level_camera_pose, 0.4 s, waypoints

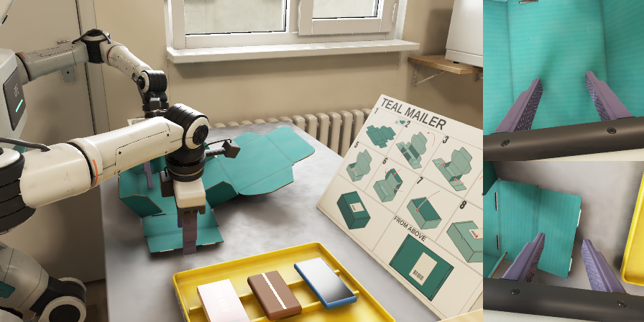R -108 464 716, -7 96 27, 26 27 -93, 60. L -197 481 996, 13 93 -35, -94 0 -34, 71. Base. Camera 500, 0 39 92, 100 0 0
R473616429493596527526527407060 L451620499513593465406500466071 B500500500

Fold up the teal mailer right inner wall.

R473618430491595531525533409060 L451623498513593465406500467071
